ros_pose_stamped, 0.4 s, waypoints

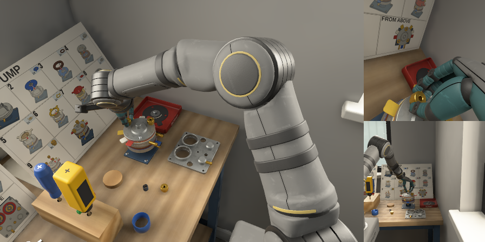R 534 -232 107, 0 1 -100, 37 -93 -1, 11, tips 12 28 104, 21 50 106, 4 51 105. Base. Camera 143 204 638, 33 -64 -69, -90 -43 -3
pose: {position: {x: 0.5343, y: -0.2322, z: 0.1075}, orientation: {x: -0.982, y: -0.189, z: -0.001, w: 0.003}}
gripper: {position: 0.0105}
thumb: {thumb_x: 0.0121, thumb_y: 0.0275, thumb_z: 0.1041}
index: {index_x: 0.0206, index_y: 0.0503, index_z: 0.1060}
middle: {middle_x: 0.0043, middle_y: 0.0509, middle_z: 0.1052}
base: {forward: 0.0000, left: 0.0000, turn_left: 0.000}

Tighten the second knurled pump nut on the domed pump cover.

pose: {position: {x: 0.5352, y: -0.2334, z: 0.1086}, orientation: {x: -0.965, y: 0.261, z: -0.005, w: -0.003}}
gripper: {position: 0.0000}
thumb: {thumb_x: 0.0149, thumb_y: 0.0452, thumb_z: 0.0977}
index: {index_x: 0.0182, index_y: 0.0394, index_z: 0.1022}
middle: {middle_x: 0.0043, middle_y: 0.0428, middle_z: 0.1018}
